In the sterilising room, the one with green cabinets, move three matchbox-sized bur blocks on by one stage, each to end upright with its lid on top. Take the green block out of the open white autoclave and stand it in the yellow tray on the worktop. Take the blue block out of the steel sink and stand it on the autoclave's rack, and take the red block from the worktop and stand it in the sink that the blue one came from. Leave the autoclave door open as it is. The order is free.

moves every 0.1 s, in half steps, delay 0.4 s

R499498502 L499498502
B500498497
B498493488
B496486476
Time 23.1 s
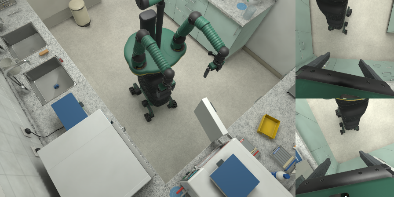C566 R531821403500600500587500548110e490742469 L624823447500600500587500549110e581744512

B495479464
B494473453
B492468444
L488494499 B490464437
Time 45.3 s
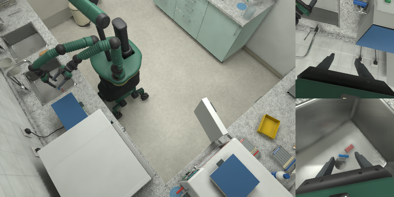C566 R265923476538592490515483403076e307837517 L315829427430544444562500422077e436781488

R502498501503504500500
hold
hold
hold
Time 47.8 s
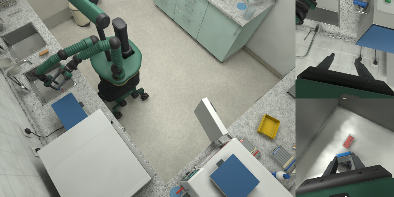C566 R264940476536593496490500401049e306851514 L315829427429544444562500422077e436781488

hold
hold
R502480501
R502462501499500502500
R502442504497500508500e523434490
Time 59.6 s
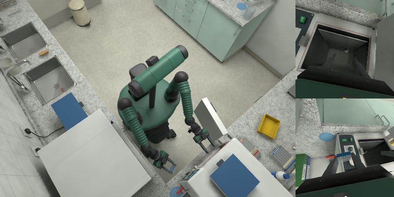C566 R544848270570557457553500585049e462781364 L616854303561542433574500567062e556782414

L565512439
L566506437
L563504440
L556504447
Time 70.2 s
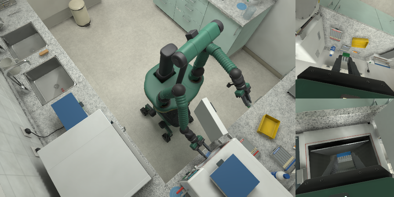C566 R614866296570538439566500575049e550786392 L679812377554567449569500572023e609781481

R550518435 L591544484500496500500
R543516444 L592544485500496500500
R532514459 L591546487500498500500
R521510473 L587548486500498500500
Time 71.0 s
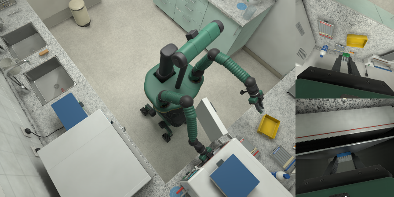C566 R630874276570538439566500575049e565798377 L711829371554569452567500574023e619782463

L572570482500496500500
L567572481
L566574480500498500500
L566576480
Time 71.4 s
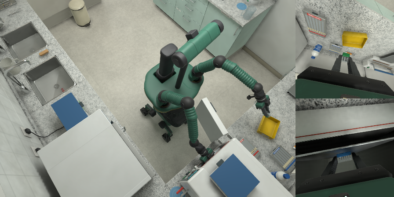C566 R632875274570537439566500575062e567800375 L729842368555569453565500576023e630787451

L564576479499498502500
L562572482
L555564484498498499500
L539546489
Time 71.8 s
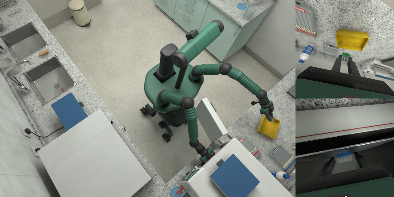C566 R632875274570538439566500575073e567800375 L744859364555570455563499577023e642796442

L522526494498498499500
L508508499
L500498500
hold
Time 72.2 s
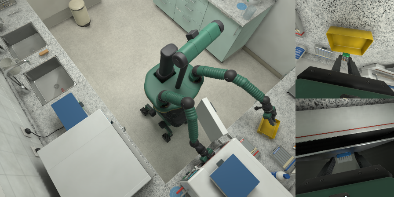C566 R632875274570538439566500575073e567800375 L757874360555571456562500578023e655809435

hold
hold
hold
R497496500 L497496500
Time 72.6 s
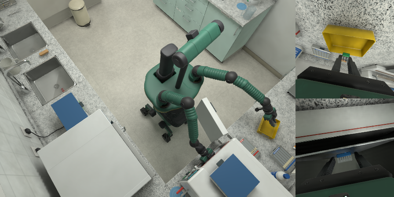C566 R632875274570538439566500575073e567800375 L759877359556570456562500579023e658813434

L496496499
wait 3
R490490513 L499506502500500500508
R478484526 L503522500
R463474545 L508544496
R453470562 L510560493
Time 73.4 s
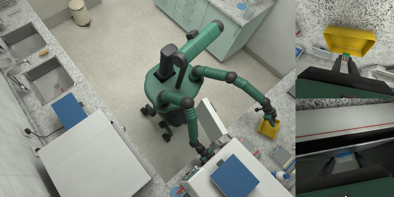C566 R632875274570538439566500575073e566800375 L758877359556570456562500579023e657813434

R443472575 L509562494
R437476583 L505552496500500500500
R438476581 L501536498
R441478573 L498524499
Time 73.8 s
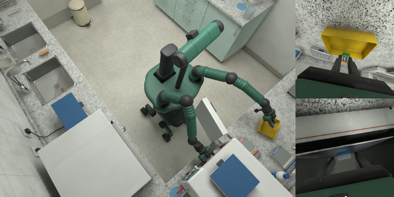C566 R627872279570538439566500575073e563796379 L759882358555571456562500579023e659816433

R456486554 L497516500
R474492533 L496518502
R490496513 L497518500502500501508
L500514500503500502515
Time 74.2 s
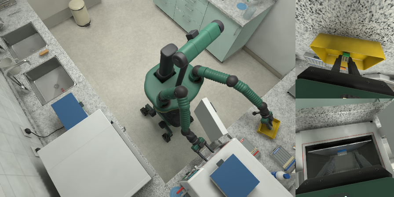C566 R615867295569537438566500575073e552786391 L761894357555571457562500579023e662823431

R502498501 L500508500
hold
hold
hold
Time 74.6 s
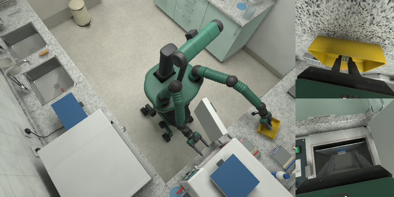C566 R608865303570537439566500575073e545783397 L761896357556570456561500579024e663823430

hold
hold
L496486502
L494472505
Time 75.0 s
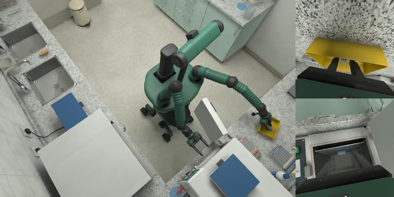C566 R608865303570538439566500575073e545783398 L761898357556571457562500579038e663824430

L491450508
L486434512
L475426519
L464426528
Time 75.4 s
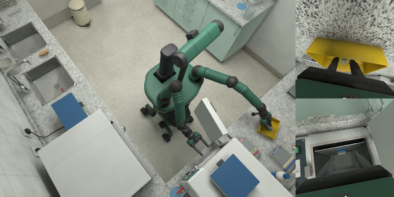C566 R608865303570538439566500575073e545783398 L761897357556571457562500579038e663824430

L452428539500500500500
L445430546
L444436543
L451446538
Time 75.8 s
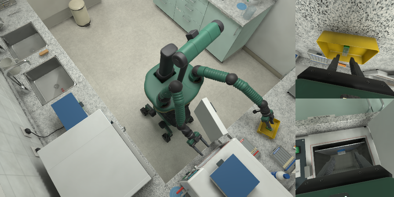C566 R608865303570538439566500575073e545783398 L758885359556571457562500579038e659815433

L465462529
L478476519
L490488510
hold
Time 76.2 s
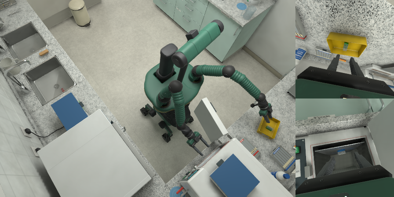C566 R608865303570538439566500575073e545783398 L748871367556570456562500579038e648800441

L499496502
hold
hold
hold
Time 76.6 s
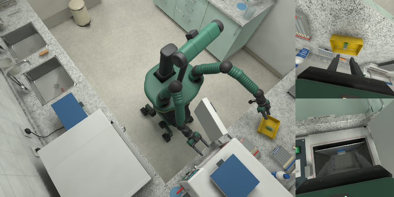C566 R608865303570538439566500575073e545783398 L743865371556571457562500579038e643795445

hold
hold
hold
hold
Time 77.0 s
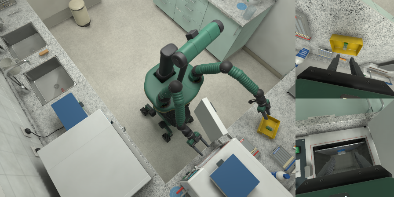C566 R608865303570538439566500575073e545783398 L743865372556571457562500579038e643795445

hold
hold
hold
hold
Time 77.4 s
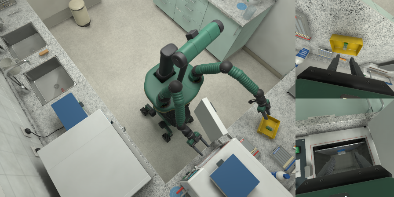C566 R608865303570538439566500575073e545783398 L743865372556571457562500579038e643795445

done
